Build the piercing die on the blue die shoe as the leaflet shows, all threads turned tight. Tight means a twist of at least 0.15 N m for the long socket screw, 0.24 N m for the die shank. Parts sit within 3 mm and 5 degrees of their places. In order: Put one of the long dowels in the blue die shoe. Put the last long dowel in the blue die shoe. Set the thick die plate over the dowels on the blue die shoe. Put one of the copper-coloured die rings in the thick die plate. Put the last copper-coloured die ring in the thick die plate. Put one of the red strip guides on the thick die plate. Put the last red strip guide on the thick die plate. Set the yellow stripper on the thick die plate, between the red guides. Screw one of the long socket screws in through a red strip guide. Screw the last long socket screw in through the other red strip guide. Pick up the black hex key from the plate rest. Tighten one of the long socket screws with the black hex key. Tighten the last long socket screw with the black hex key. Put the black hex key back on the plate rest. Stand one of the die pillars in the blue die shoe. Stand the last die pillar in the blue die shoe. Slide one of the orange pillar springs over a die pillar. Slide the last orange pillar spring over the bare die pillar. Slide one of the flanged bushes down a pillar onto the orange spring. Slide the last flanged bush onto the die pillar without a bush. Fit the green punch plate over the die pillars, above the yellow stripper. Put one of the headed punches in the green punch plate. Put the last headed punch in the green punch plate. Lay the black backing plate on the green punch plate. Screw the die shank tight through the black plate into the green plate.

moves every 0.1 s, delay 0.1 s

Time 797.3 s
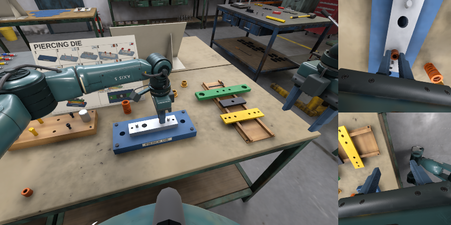C543 R583569318500600500527500404068e629523259 L493606351502600500472500596018e430546309 E500543

L500506500
hold
hold
L500500500500500500518
hold
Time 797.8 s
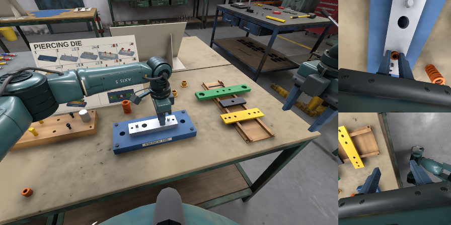C543 R583569318500600500527500404068e629523259 L493607351502600500471500596019e430546309 E500543

hold
hold
hold
hold
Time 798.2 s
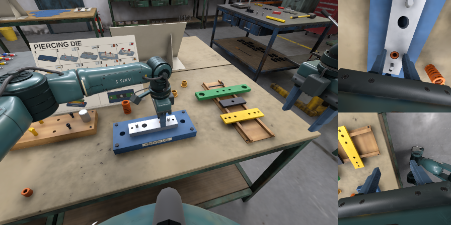C543 R583569318500600500527500404068e629523259 L493607351502600500471500596036e430546309 E500543

L500489500500500500504
L498477499
L488472493
L475476484
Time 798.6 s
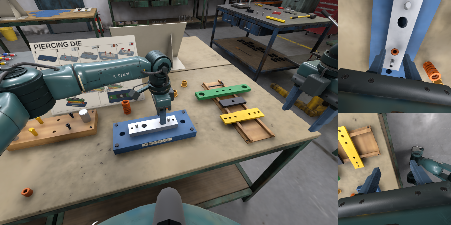C543 R583570318500600500527500404068e629523259 L491600350502600501472500596040e427543309 E500543

L459487474
L446497467
R500500500 L440505463
L440507462499500501500
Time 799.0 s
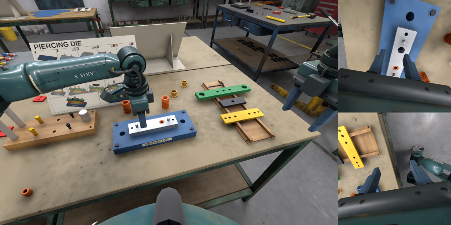C543 R583569318500600500527500404068e629523259 L471597337502600501472499596040e405541300 E500543

L440509461
L440510461
L439510461
L440510461
